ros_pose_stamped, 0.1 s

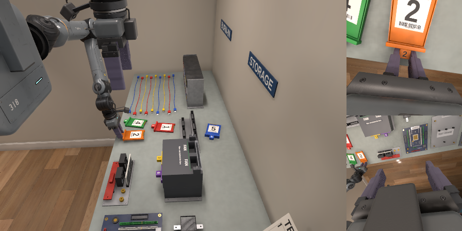R 381 -89 597, 0 0 -100, 0 -100 0, 94. L 194 388 27, 21 0 -98, 0 -100 0, 23. Base. Camera 496 -559 806, 0 82 -58, 100 -2 -4
right_pose: {position: {x: 0.3815, y: -0.0886, z: 0.5971}, orientation: {x: 1.000, y: 0.000, z: 0.000, w: 0.000}}
right_gripper: {position: 0.0940}
left_pose: {position: {x: 0.1938, y: 0.3881, z: 0.0271}, orientation: {x: 0.995, y: -0.001, z: 0.104, w: 0.001}}
left_gripper: {position: 0.0228}
base: {forward: 0.0000, left: 0.0000, turn_left: 0.000}

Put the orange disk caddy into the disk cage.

right_pose: {position: {x: 0.3817, y: -0.0887, z: 0.5971}, orientation: {x: 1.000, y: 0.000, z: 0.000, w: 0.000}}
left_pose: {position: {x: 0.2003, y: 0.3725, z: 0.0489}, orientation: {x: 0.994, y: -0.001, z: 0.105, w: 0.000}}
left_gripper: {position: 0.0138}
base: {forward: -0.0001, left: 0.0000, turn_left: 0.000}
